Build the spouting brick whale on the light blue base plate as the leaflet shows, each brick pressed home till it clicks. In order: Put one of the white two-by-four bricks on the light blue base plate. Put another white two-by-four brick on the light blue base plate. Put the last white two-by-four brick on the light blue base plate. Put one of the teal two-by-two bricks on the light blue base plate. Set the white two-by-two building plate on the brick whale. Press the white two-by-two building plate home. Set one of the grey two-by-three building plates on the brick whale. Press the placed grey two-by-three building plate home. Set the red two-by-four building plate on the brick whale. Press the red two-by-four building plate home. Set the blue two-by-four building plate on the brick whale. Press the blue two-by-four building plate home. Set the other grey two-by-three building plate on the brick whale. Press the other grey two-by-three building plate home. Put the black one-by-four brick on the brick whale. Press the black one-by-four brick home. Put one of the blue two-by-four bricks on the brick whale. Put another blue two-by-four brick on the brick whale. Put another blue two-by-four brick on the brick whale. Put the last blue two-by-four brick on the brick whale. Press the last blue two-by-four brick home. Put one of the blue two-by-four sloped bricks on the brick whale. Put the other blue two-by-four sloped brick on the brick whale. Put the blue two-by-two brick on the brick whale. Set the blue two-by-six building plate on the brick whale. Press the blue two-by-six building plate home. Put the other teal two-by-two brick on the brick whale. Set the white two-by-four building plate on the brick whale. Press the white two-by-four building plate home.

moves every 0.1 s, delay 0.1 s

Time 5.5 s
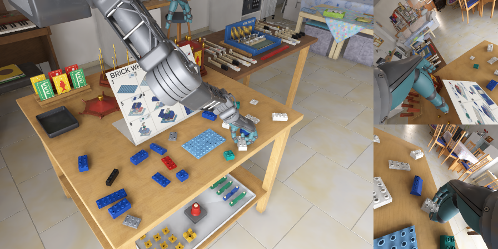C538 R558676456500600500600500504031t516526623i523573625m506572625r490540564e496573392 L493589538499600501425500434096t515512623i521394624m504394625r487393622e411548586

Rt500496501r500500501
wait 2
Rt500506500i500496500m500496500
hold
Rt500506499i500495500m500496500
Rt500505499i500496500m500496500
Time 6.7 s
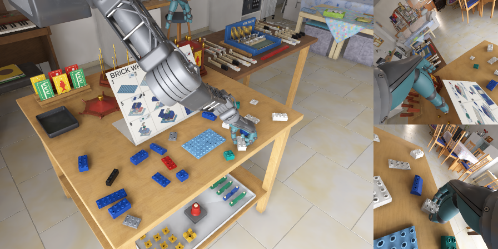C538 R558677456500600500600500504030t515523624i524568626m506568625r490540566e496574393 L493589538499600501425500434096t515512623i521394624m504394625r487393622e411548586

R500494500r500500497
R500488500m499497499r500500497
R501480500r500501498
R497478501500502500500m500497499r500501498
R490481501500504500500
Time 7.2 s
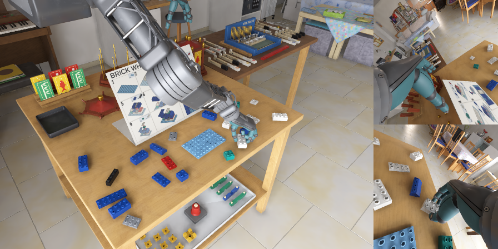C538 R558673456500600500600500504029t515525624i524569626m506569625r490540562e496571390 L493589538499600501425500434096t515512623i521394624m504394625r487393622e411548586

R481488502500510500500
R477494503500518500500
R475499504500524500500e491515507
R474501505500526500500
R475501504500526500500
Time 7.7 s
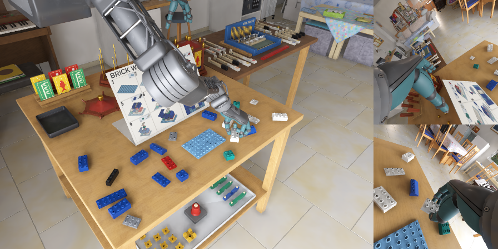C538 R550667457500600500598500481029t515525624i524569626m506569625r490541561e494572389 L493589538499600501425500434096t515512623i521394624m504394625r487393622e411548586

R475501503500526500500
R474503503499526500500
R474503503499526500500
R475506504499523500500
R477509503500518500500e489514514
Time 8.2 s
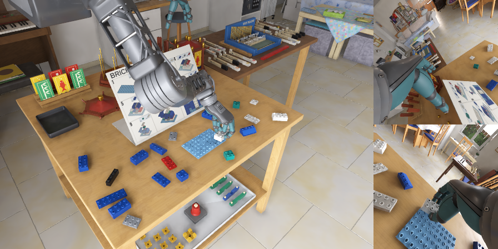C538 R537668459500600500580500440029t515525624i524569626m506569625r490541561e487582396 L493589538499600501425500434096t515512623i521394624m504394625r487393622e411548586

R483510502500511500500
R492507501500505500500
R498504500
R500502500
hold
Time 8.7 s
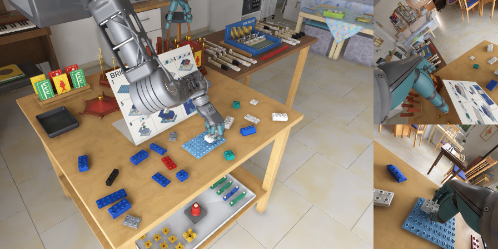C538 R530671460500600500568500427029t515525624i524569626m506569625r490541561e483587400 L493589538499600501425500434096t515512623i521394624m504394625r487393622e411548586

Rt499504500i499497499m500498500
hold
Rt500508499i499496499m500497499
R500502501500499499500t502520495i499491498m500491497
R499504502500498498500t504532488i499484495m499485494r500500499
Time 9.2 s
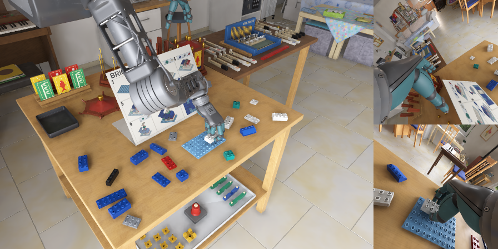C538 R530672460500600500568500427028t514525625i523568625m506568625r490541561e483587400 L493589538499600501425500434096t515512623i521394624m504394625r487393622e411548586

R499505502t504537483i498481493m499482492r500501497
Rt504538483i498479493m499480492
R501502500r500501497
hold
Rr500501498
